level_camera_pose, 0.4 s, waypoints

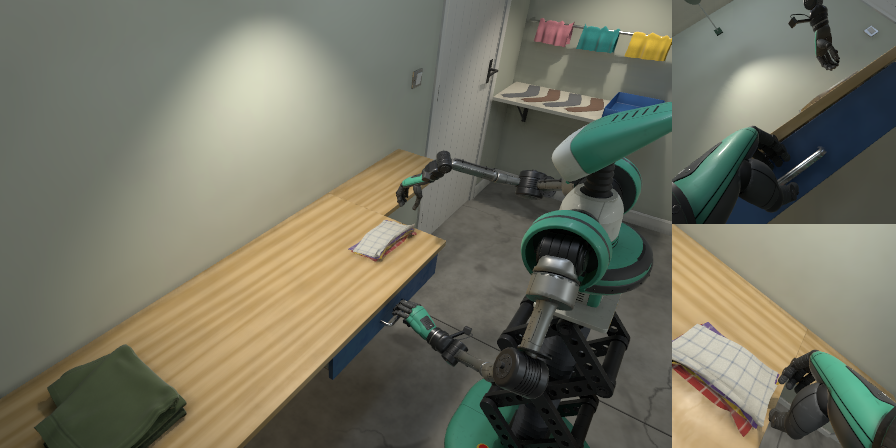R 279 947 1547, -4 100 -7, -83 1 55, 36, tips 15 21 124, 21 72 125, 4 73 125, -12 73 121, -28 75 109. L 235 1135 1161, -52 56 64, 36 83 -44, 31, tips 15 -24 125, 21 -70 125, 4 -70 125, -13 -71 121, -28 -72 109. Base. Camera 1924, 1 56 83, 100 -1 0
R570737637496600493417501555036t500500500i500500500m500500500r500500500l500500500 L559784540448556564536583456031t500500500i500500500m500500500r500500500l500500500 B500500500

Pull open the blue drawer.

R570737637496600493417501555037i501500500m500499500l500499500 L557786543448556564536583456031t500499500i500500499m500501500
